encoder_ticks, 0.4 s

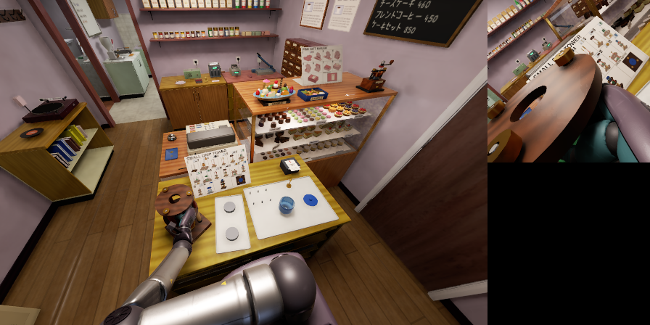R joints -88 85 -42 101 84 -37 86, 536 312 238, 82 51 -27, 54 -84 4, 5, tips 15 32 124, 16 59 125, 7 44 71, -10 40 63, -21 40 57. Torso joints 910. Base. Camera 19 132 979, 68 -22 -70, -30 -95 0
1047,3016,1565,3193,3002,1629,3029,5,15,32,124,16,59,125,7,44,71,-10,40,63,-21,40,57,910,0,0,2048

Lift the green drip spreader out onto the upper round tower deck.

1034,3034,1561,3198,3001,1591,3085,0,16,43,120,17,49,122,7,44,67,-10,41,59,-21,40,54,910,0,0,2048
